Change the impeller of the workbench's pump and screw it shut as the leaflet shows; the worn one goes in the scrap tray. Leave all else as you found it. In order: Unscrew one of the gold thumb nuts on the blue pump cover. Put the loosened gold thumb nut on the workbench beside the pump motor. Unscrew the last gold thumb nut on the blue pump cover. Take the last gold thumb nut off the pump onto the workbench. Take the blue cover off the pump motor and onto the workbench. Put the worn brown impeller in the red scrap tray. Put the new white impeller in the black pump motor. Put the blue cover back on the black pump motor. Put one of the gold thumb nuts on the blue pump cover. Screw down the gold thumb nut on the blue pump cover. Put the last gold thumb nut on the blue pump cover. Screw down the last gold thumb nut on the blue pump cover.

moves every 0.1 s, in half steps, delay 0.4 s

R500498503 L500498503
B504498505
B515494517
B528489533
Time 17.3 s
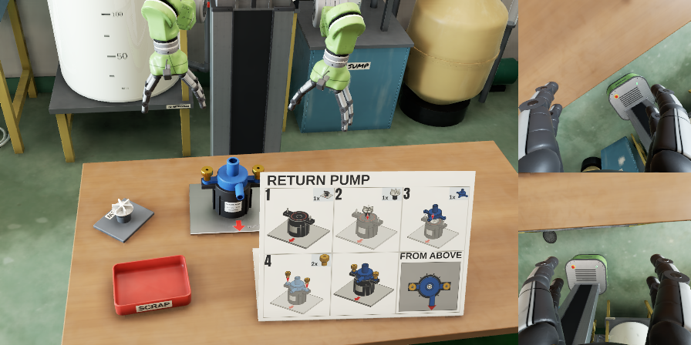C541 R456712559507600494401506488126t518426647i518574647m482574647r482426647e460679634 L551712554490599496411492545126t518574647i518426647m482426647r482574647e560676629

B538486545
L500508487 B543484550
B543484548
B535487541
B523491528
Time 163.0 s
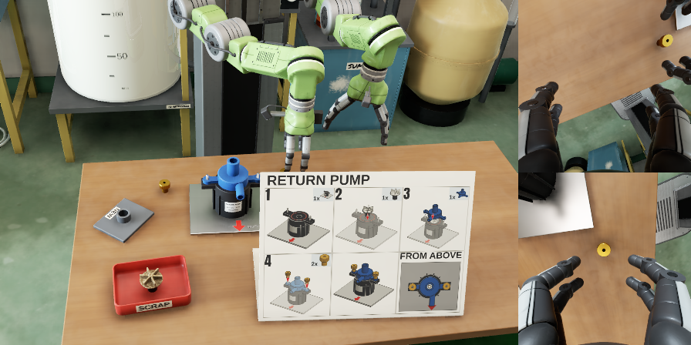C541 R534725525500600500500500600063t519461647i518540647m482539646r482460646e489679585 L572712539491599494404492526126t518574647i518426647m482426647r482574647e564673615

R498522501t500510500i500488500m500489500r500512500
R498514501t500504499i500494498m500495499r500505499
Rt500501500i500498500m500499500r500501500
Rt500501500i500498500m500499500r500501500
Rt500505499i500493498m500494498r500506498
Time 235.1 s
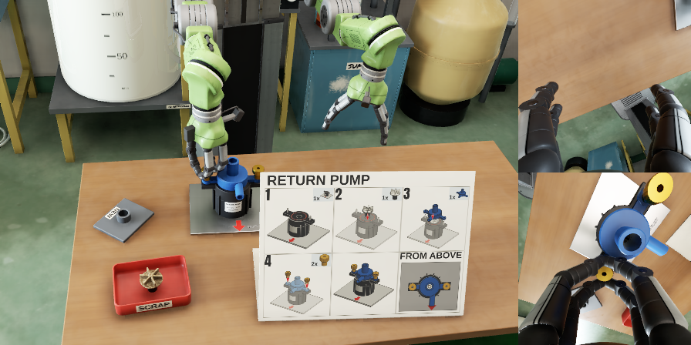C541 R483712494500600501541501409000t519496646i518503646m482505646r482494646e471661570 L572712539491599494404492526126t518574647i518426647m482426647r482574647e564673615

R500498503498620501500e501496502
R501498502500620500500m500485492r500513493e500494500
R503498503500622500500
R503498503500620500500
R501498502500612500500
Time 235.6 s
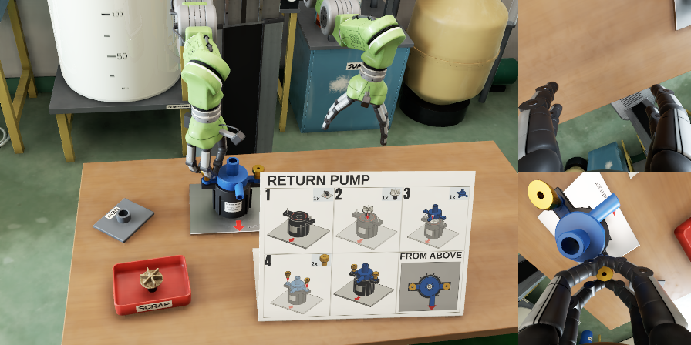C541 R482712494500600500444500417000t519496646i518503646m482503646r482496645e471662570 L572712539491599494404492526126t518574647i518426647m482426647r482574647e564674615

R501498502500572500500
R501498502498526501500
hold
Rt499508496i500487493m500486493r500511495
Ri500486492r500512494
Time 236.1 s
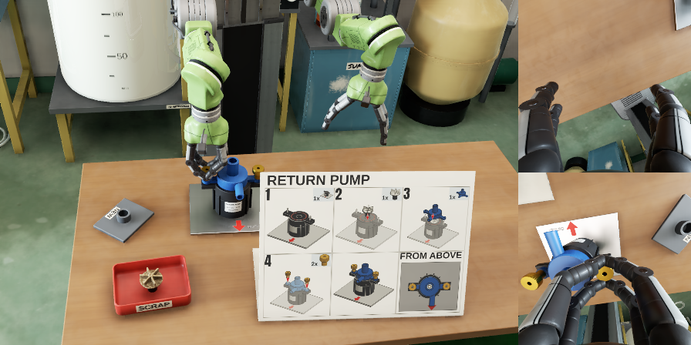C541 R482712494500600500402500519000t519497645i518503646m482504646r482497645e471657570 L572712539491599494404492526126t518574647i518426647m482426647r482574647e564673615

R501496502t499504498i500492495m500491495r500507497
R501494502t499495500i500502499m500502499r500497500
R501490502t499490501i500509501m500509500r500490501e501506494
R501486502500492500500t499488502i500511502m500511501r500489502
R500484503500450500500t500490501i500511501m500511501r500489502
R500486503500408500500t500496501i500507501m500508501r500491502
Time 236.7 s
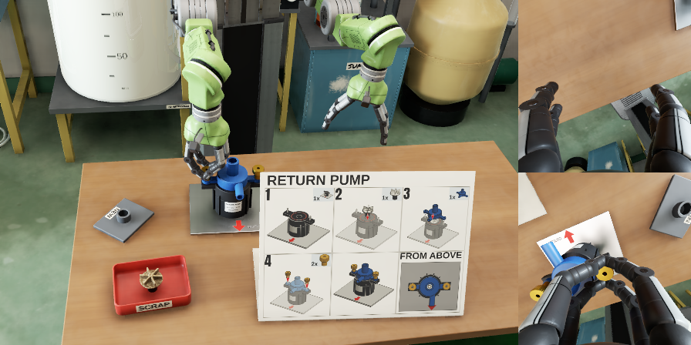C541 R483712494500600500403500523000t519497645i518504645m482504646r482497645e471657571 L572712539491599494404492526126t518574647i518426647m482426647r482574647e564673615

R500494503500388500500t501500500i500502500m500502500r500497500
R500498503500384500500t500502500i500499500m500499500r500501500
R500500503500382500500i500498500m500497500
R500500503500382500500r500502500
R500498503500384500500
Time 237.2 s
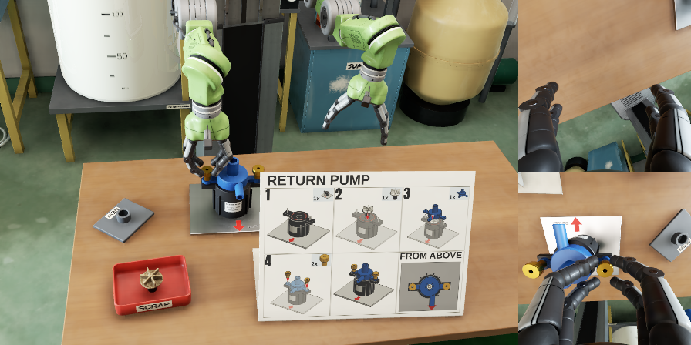C541 R483709494500600500403500478015t518484647i518516647m482516647r482484647e471658570 L572712539491599494404492526126t518574647i518426647m482426647r482574647e564673615

R500498503500384500500
R500498503500384500500
R500498503500384500500
R500498503500384500500
R501498502500384500500e502506493
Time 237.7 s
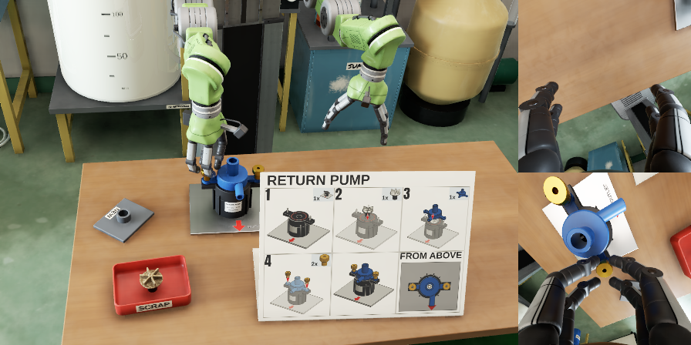C541 R483709494500600500475500403011t518486647i518514647m482514647r482486647e471663569 L572712539491599494404492526126t518574647i518426647m482426647r482574647e564674615

R501498502500384500500
R500498503500382500500e500500497
R500500503500384500500
R501500504500384500500e503500497
R501498504498384501500e503500497
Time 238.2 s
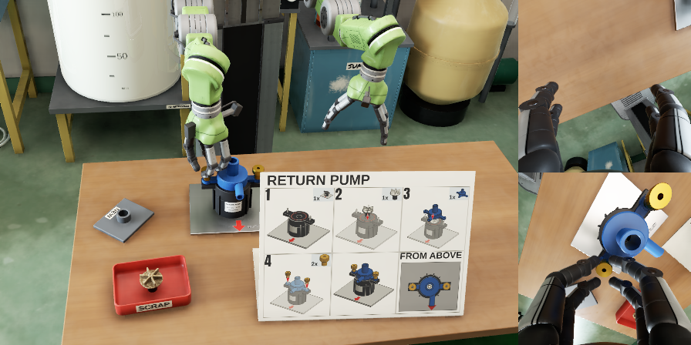C541 R483709494500600500574500433011t518486647i518514647m482514647r482486647e472667568 L572712539491599494404492526126t518574647i518426647m482426647r482574647e564673615

R501498504498382501500e503500497
R500500503500382500500e503500497
R501498502500384500500e503500495
R501500502500384500500e503502497
R500498503498382501500e502502499
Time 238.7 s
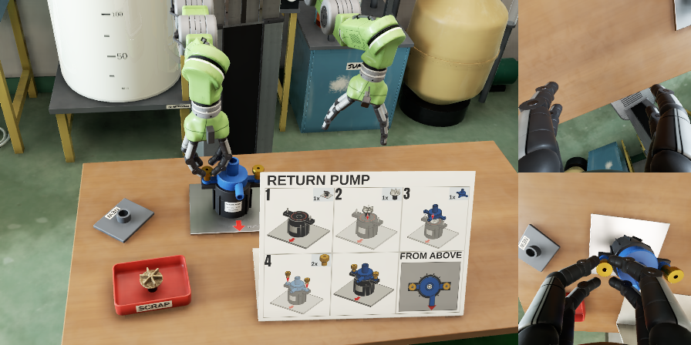C541 R483709494500600500594500535011t518486647i518513647m482514647r482486647e472667568 L572712539491599494404492526126t518574647i518426647m482426647r482574647e564673615

R500504503498382501500e500504500
R501510504500384500500
R501510504500384500500e500514497
R500506503500392500500
R500504503500432500500
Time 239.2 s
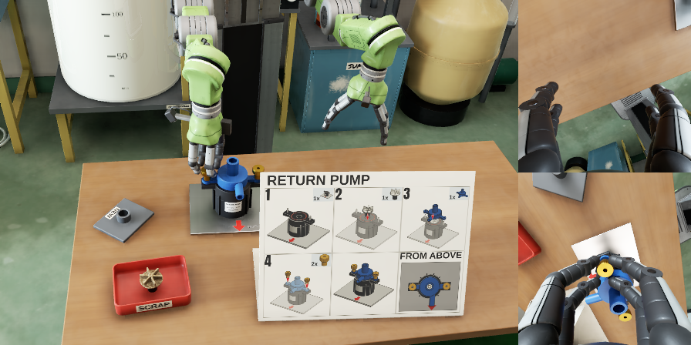C541 R483710494500600500501500600011t518486647i518513647m482513647r482486647e472668568 L572712539491599494404492526126t518574647i518426647m482426647r482574647e564673615

R500502503500474500500
hold
hold
Rt500503500i500497500m500497500r500502500
Rt500505500i500495500m500495500r500504500
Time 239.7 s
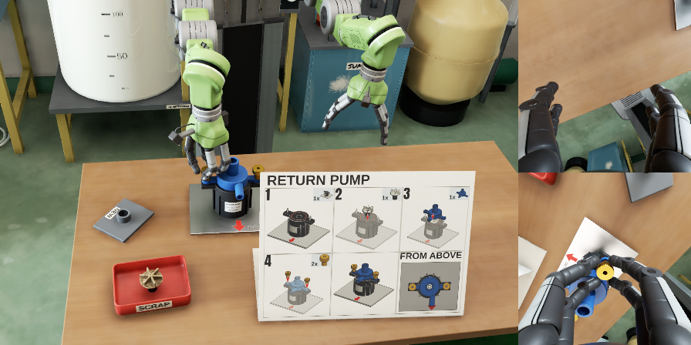C541 R483711494500600500433500574011t518486647i518513647m482513647r482486646e472671568 L572712539491599494404492526126t518574647i518426647m482426647r482574647e564673615

Rt500505500i500495500m500495500
Rt500505500i500495500m500495500r500504500
Rt500505500i500500499m500495500r500504501
Ri500501500m500495500r500504501
Rt500502499i500495498m500496498r500503499
Rt500506497i500488496m500490495r500508496
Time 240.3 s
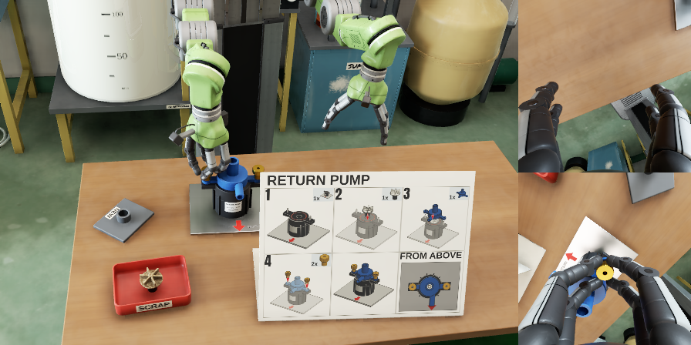C541 R483712494500600500432500574003t518491647i518510647m482509647r482490646e472671568 L572712539491599494404492526126t518574647i518426647m482426647r482574647e564673615

Rt500510494i500482492m500485491r500513492
Rt500512494i500481492m500483491r500516492
R501498502499508498500i500483492
R501496502499546498500
R501496502500588500500t499509496i500486494m500486494r500512495
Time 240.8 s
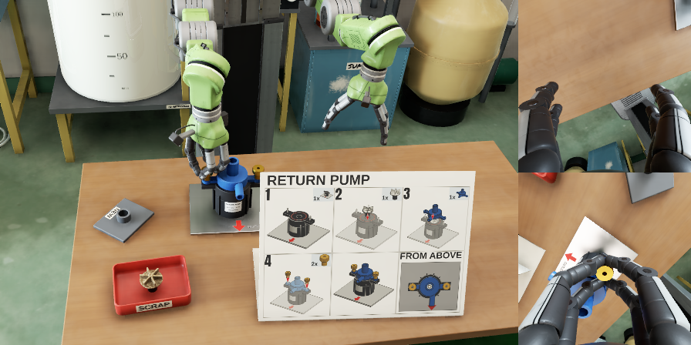C541 R482712494500600500433500574000t519494646i518506646m482505646r482493646e472671568 L572712539491599494404492526126t518574647i518426647m482426647r482574647e564673615

R501498502500606500500t499508497i500488495m500488495r500510496
R501498502500608500500t499509496i500486494m500486494r500512495
R501498502500610500500t500511495i500484492m500484492r500513493
R501498502500610500500t500512494i500483492m500482491r500514493
R503498500500610500500
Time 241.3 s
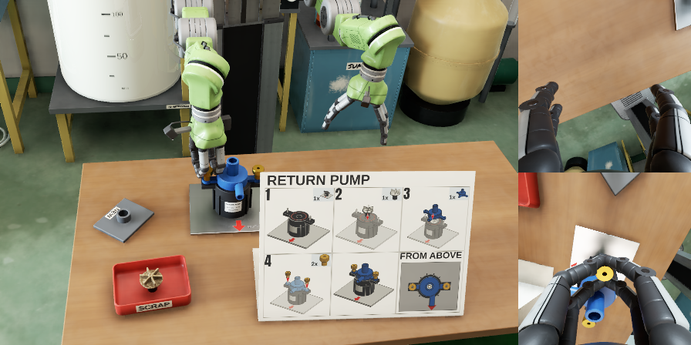C541 R483712494500600500480500598000t519494646i518506646m482506646r482494646e472668569 L572712539491599494404492526126t518574647i518426647m482426647r482574647e564673615

R501498502500610500500r500514493
R501498502500610500500e502492499
R501498502500610500500e500500497
R501498502500610500500e500500497
R500498503500612500500e500502497
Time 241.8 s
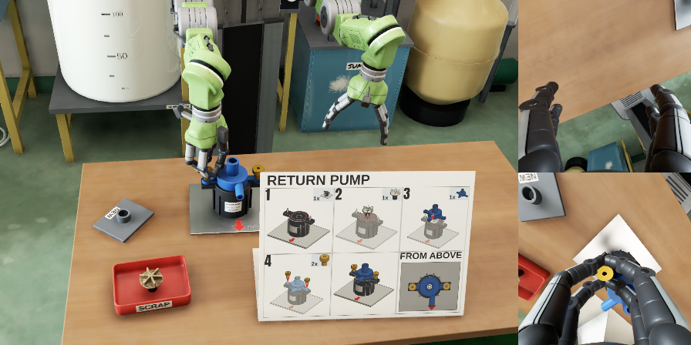C541 R483712494500600500573500568000t519495646i518506646m482505646r482494646e471662570 L572712539491599494404492526126t518574647i518426647m482426647r482574647e564673615

R500498503500612500500e500500497
R500498503500610500500e500498497
R500498503500610500500e500500497
R500498503500610500500t499509496i500489494m500488494r500509495e500502497
R500498503500610500500t499508496i500489494m500488494r500510495e500500497
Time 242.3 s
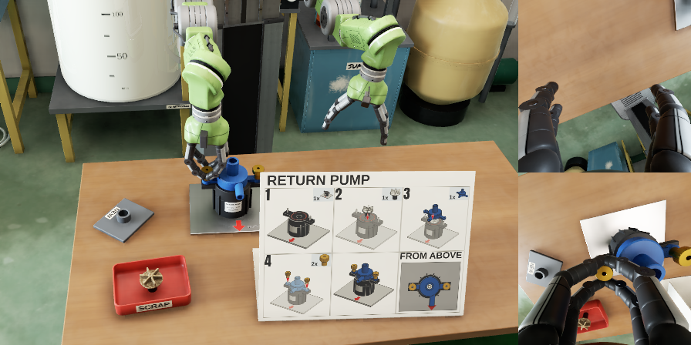C541 R483712494500600500598500482000t519495646i518505646m482505646r482494646e471662570 L572712539491599494404492526126t518574647i518426647m482426647r482574647e564673615

R500498503498610501500t499508497i500491496m500490495r500507497e500500497
R500498503498610501500e502498499
R500498503500604500500e500502497
R501498502500566500500t500511494i500490494m500485493r500508496
Rt501514494i500488494m500482492r500509496
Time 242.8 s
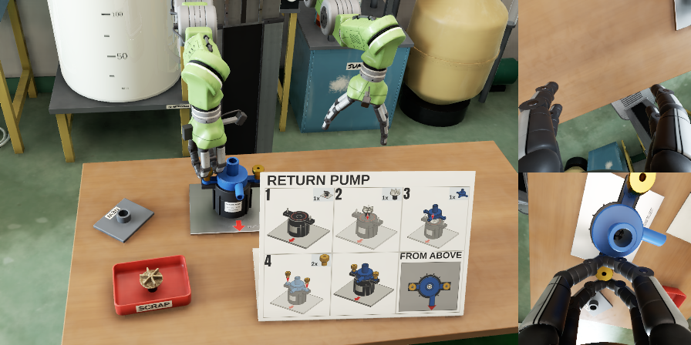C541 R483712494500600501536500407000t519494647i518502645m482505646r482497644e471662570 L572712539491599494404492526126t518574647i518426647m482426647r482574647e564673615

R502498499499506498500t502516492i500487493m500482491r500510495
R500498500499502498500
hold
Rt502516493
Rt502511495i500494496m500488494r500504498
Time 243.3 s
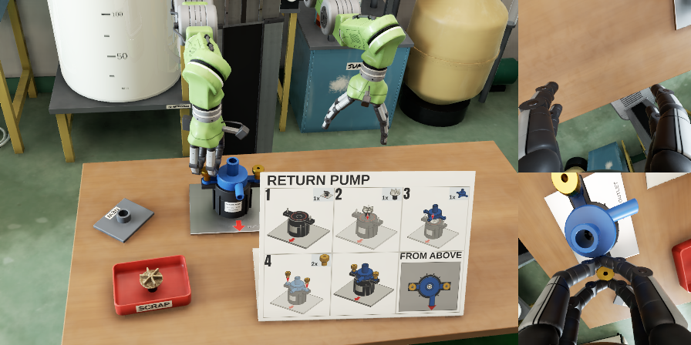C541 R483712495500600501478500402000t516491648i518501645m482506647r482499644e472662570 L572712539491599494404492526126t518574647i518426647m482426647r482574647e564673615

Rt502501498i500505500m500500498r500494501
Rt502494498i500513501m500508499r500487502
Rt502493499i500514502m500511500r500485503
R501498502t502493499i500515502m500512501r500485503
Ri500511502m500506501
Rt502495501i500503501m500501501r500498501
R504496505i500499500m500499500r500501500
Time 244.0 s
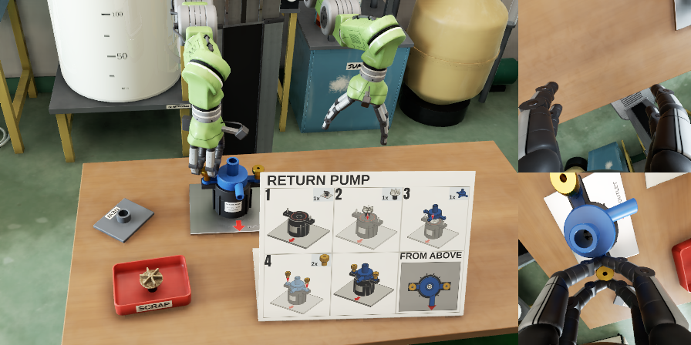C541 R482712494500600500478500403001t517489646i518506645m482509646r482493645e471662570 L572712539491599494404492526126t518574647i518426647m482426647r482574647e564673615

R503488503i500497500r500502500
R501478502t500499501
R500464503t499502500r500501500e501490492 Le500498497
R500456503e501488489
R500462503e502484490
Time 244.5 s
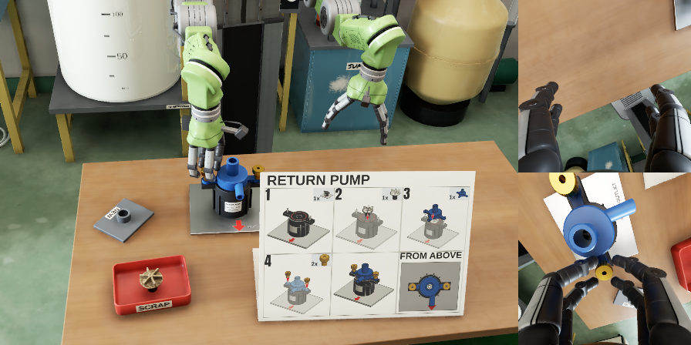C541 R483712494500600500477500403019t519483646i518518647m482516647r482483647e471662570 L572712539491599494404492526126t518574647i518426647m482426647r482574647e564673615

R500472503t500501500e501484492
R500484503e502492493
hold
hold
hold
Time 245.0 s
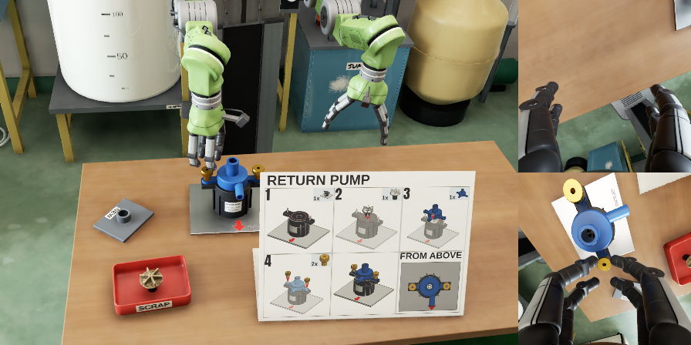C541 R483703494500600500477500403016t518484647i518516647m482516647r482484647e472658569 L572712539491599494404492526126t518574647i518426647m482426647r482574647e564673615

R503486520496510498500t500495500i500505500m500505500r500495500e499506518
R507472538489522496500t500489500i500511500m500511500r500489500e497516541 Le500498497
R509464549478538492500t500484500i500516500m500516500r500484500
R511460555472554487500t500482500i500518500m500518500r500482500
R511462555471562480500t500482500i500519500m500519500r500481500
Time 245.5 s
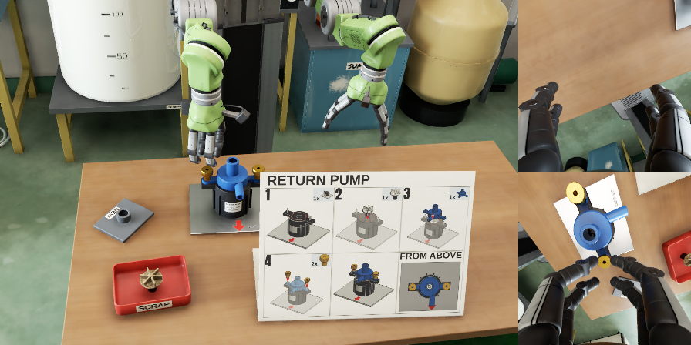C541 R483701495501600499474499403017t519483647i518517647m482517647r482483647e471658570 L572712539491599494404492526126t518574647i518426647m482426647r482574647e564673615

R509466549473562476500t500482500i500519500m500519500r500481500
R508468545473560473500t500482500i500519500m500519500r500481500
R509468547473560470500t500483500i500519500m500519500r500481500
R511466552475556466500t500483499i500519499m500519499r500481499
R511462555477552465500t500484500i500519499m500519499r500481499
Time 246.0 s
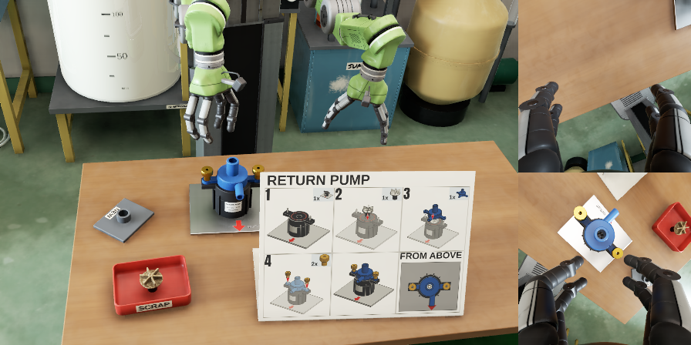C541 R486691508508596472432485428068t519457647i518541647m482542647r482458647e469672589 L572712539491599494404492526126t518574647i518426647m482426647r482574647e564673615

R507464551483538473500t500486500i500515499m500515499r500485499
R507472541492520483500t500491500m500509500
R507480528498508491500
R505486516
R502494509500500500500
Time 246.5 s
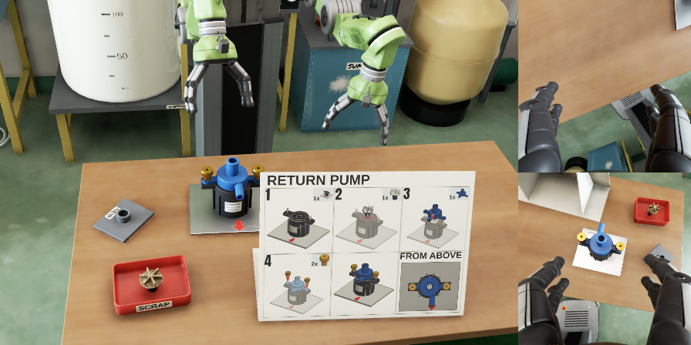C541 R488682519514584447405496468119t519432647i518568647m482568647r482432647e467680606 L572712539490599495404492526126t518574647i518426647m482426647r482574647e564673615

hold
hold
hold
hold
hold
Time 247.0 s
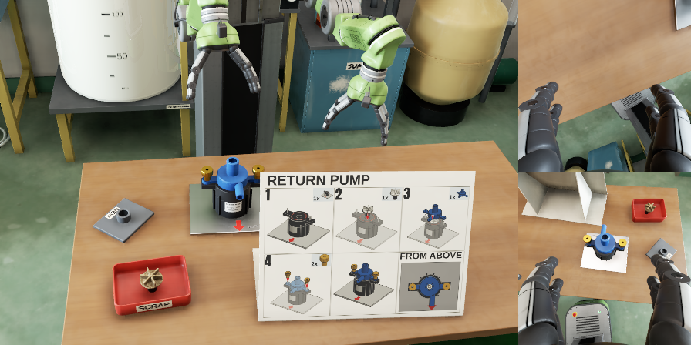C541 R490678524515582444403500474126t519426647i518574646m482574647r482426646e466681611 L572712539491599494404492526126t518574647i518426647m482426647r482574647e564673615

hold
hold
hold
hold
hold
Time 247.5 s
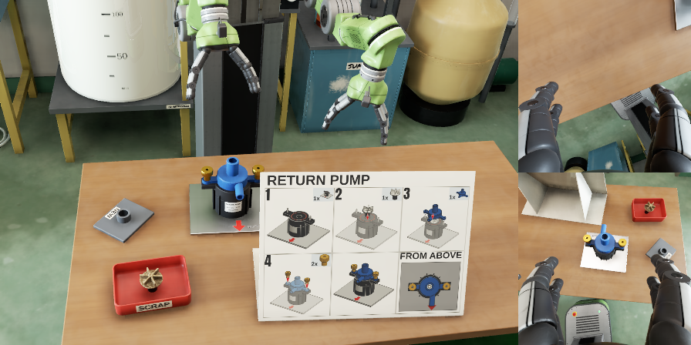C541 R490678524515582445403500474126t519426647i518574646m482574647r482426646e466681611 L572712539491599494404492526126t518574647i518426647m482426647r482574647e564673615

hold
hold
hold
hold
hold
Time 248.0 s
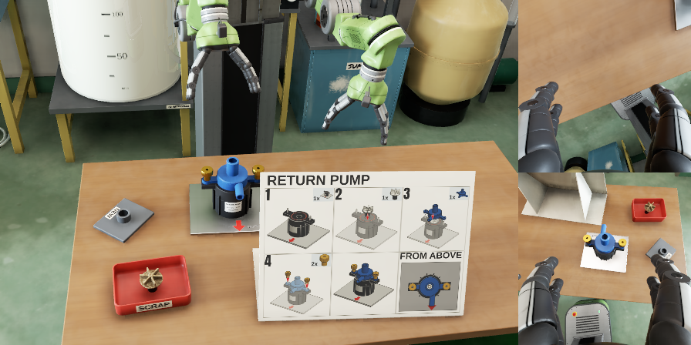C541 R490678524515582445403500474126t519426647i518574646m482574647r482426646e466681611 L572712539491599494404492526126t518574647i518426647m482426647r482574647e564673615

done
